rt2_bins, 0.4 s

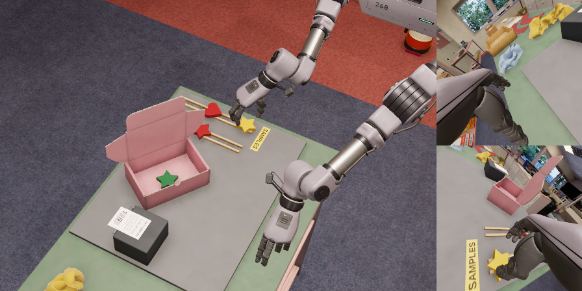R 218 -349 85, 1 -1 -100, 77 -63 1, 61, tips 15 9 125, 24 85 125, 5 85 125, -11 40 66, -27 38 59. L 624 -90 107, 0 0 -100, -100 0 0, 96, tips 15 12 123, 26 -105 124, 5 -106 125, -11 -40 66, -27 -37 59. Base. Camera 1505 107 1595, -58 -25 -77, -45 89 6

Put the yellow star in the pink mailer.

0 123 128 127 128 128 129 94 128 128 128 128 128 128 128 128 128 128 128 128 128 128 128 128 128 128 128 128 128 0 128 128 128 128 128 128 128 128 128 128 128 128 128 128 128 128 128 128
